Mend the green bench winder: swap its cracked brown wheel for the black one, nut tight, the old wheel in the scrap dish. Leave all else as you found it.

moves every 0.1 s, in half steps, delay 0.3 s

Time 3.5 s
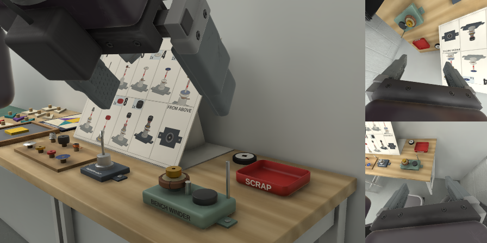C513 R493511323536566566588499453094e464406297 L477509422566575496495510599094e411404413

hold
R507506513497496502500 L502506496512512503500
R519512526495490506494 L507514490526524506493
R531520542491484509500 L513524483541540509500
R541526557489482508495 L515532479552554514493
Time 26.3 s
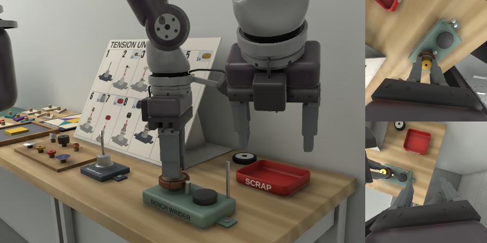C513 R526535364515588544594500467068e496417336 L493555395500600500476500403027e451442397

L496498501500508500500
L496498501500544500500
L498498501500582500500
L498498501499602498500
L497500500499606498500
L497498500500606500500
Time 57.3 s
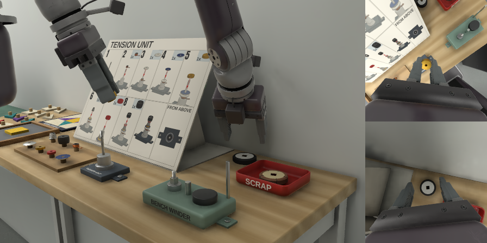C513 R530557444520585549592500462066e493450386 L464527426539591513495516401024e412413409

R496530498
R499528498
R499522498
R499514498
hold
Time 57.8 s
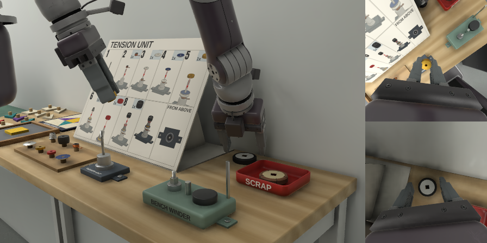C513 R530564444520585549592500462066e493456386 L464527426539591513495516401024e412413409

R497500500
hold
R499498498500500500460
R499498498500500500460
R498498497500500500460
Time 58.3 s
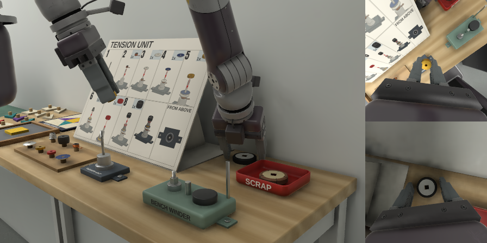C513 R530567444520585549592500462066e493459387 L464527426539591513495516401024e412413409

R496498498500500500490
R497498500500500500490
R499498498500500500490
R499498498
hold
hold
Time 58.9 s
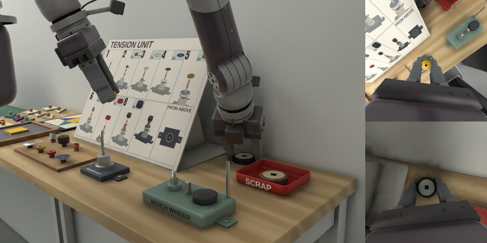C513 R530567444520585549592500462050e493459387 L464527426539591513495516401024e412413409

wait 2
R497480500
R495462496500498500500
R487450485497488500500
R476450468493476500500
R462462451490464500500
R451476439488454501500
R445480434490450503500
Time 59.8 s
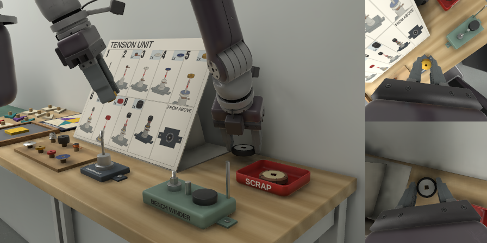C513 R529561443519585549594500465050e493453386 L464527426539591513495516401024e412413409

R443476432492450503500
R442474431494448502500
R439472430495448504500
R438474431498448504500
R441478432501448504500e511472475 Le499500498
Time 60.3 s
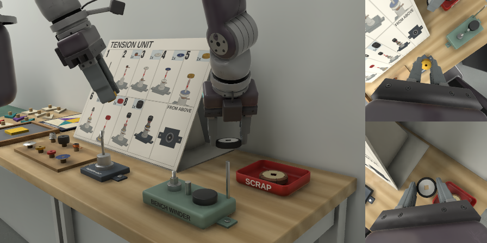C513 R517553428500589545600498503050e495439379 L464527426539591513495516401024e412413409

R441488432502448506500
R439498433505450506500
R441508436507452507500
R448512442509458506500
R458514456506468505500
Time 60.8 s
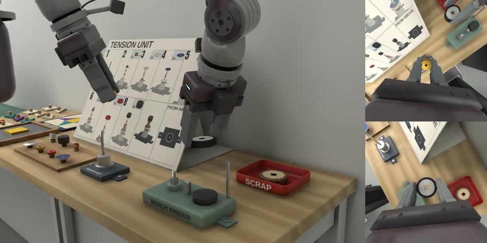C513 R502547410477589540587501548050e497430372 L464527426539591513495516401024e412413409

R473512473505480504500
R485506486501488502500
R491502491
R495500496500498500500
hold
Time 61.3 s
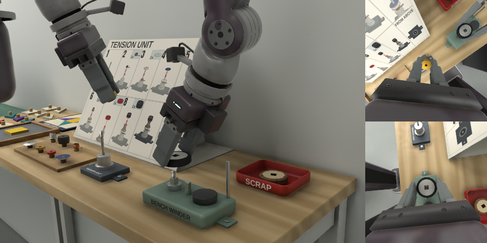C513 R491549398462585535568500573050e500433367 L464527426539591513495516401024e412413409

hold
R499502498
R499506498500498500500
R497512500500496500500
R497516500
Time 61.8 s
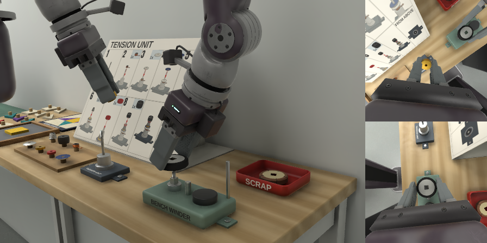C513 R490550396460585534565500576050e500434367 L464527426539591513495516401024e412413409

R497520500502498499500
R499520498
R499518498
R500516500
R496514498
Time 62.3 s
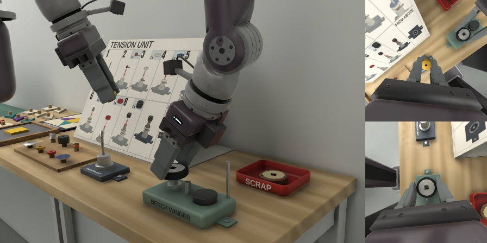C513 R490554396459585534563500577050e501437368 L464527426539591513495516401024e412413409

R496510498
hold
hold
hold
R496504498498500501510
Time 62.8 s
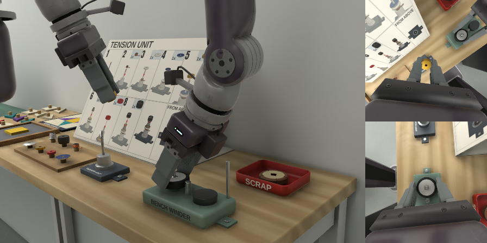C513 R490558396459585534563499577050e502441368 L464527426539591513495516401024e412413409

hold
R497502500
hold
R497488500
R497472500
R504452495499504498500
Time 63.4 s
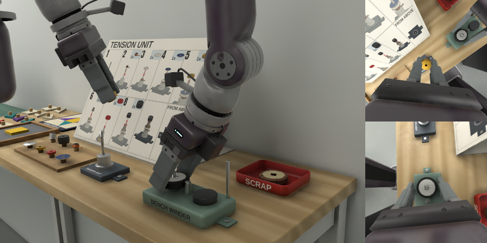C513 R490559396458584534563501577060e503442369 L464527426539591513495516401024e412413409

R515434487499514498500
R530430476499526498500 L503502493498500501500
R541440465496538498500 L511510482496504505500
R549456459494546499503 L528520467495508511500
R551470458494548499500 L545528453495510516500
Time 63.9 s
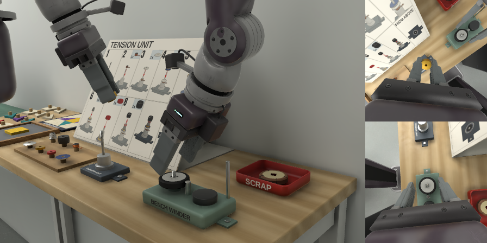C513 R492550395461585535567500574060e500433365 L464527426539591513495516401024e412413409

R540482466494538499500 L540526456496508515500
R517492483497518500500 L518512474e575488498
L500500490e561476505
hold
L496498498500500500500e575468512
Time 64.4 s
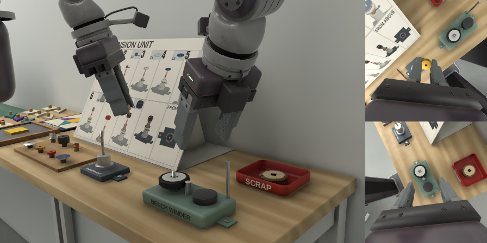C513 R504539385477587544590501544063e499422353 L472533418529595506487511401024e423417408

R498498501500500500500 Le586464517
R500498500 Le593460519
hold
hold
R499498498500502500500 L500500497
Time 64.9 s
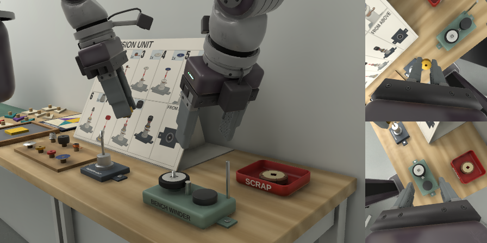C513 R504539385478587544590501543063e499422352 L473533417529595507487511401024e422418407

R504496492499508498500 L506506488498502504500
R509496489499514498500 L514510482497504507500
R512496486500516500500 L518512477497504507500
R512496486500516500500 L518512474496504508500
R512494486499514498500 L516510478497504507500
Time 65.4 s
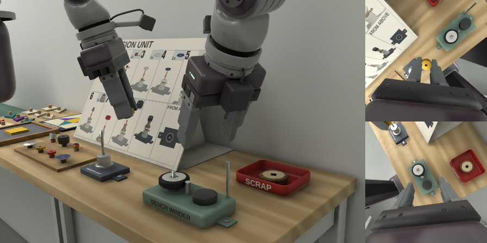C513 R505538384479587544591501540063e499421352 L474534416528596506486510401024e424418407

R512494486497516500500 L518510480500504507500
R521494478497526500500 L533520466499506513500
R534494465499540498500 L547536449497508520500
R544494455499548498500 L553544440496506522500
R544494451499550498503 L549544445497506520500
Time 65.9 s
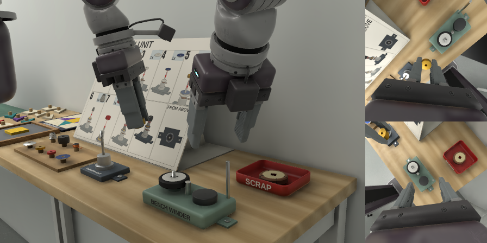C513 R508538381485588546596501528063e499420348 L478537411521598503483507402024e431422404

R539494452499546498500 L537536459498504514500
R535494457499542498500 L523526474499502508500
R525496467499534498500 L511512487
R517496475499524498500
R509498486500512500500 L497498500500500500500
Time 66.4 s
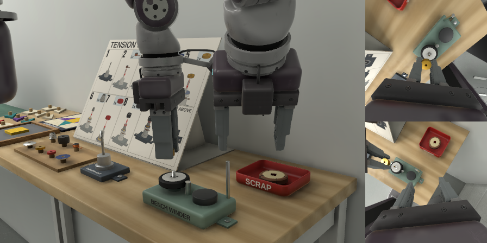C513 R520537369506588547599501486063e497419339 L492549397502600501476501403024e445438397

R501498494500504500500 L497498500
hold
hold
hold
R497498500
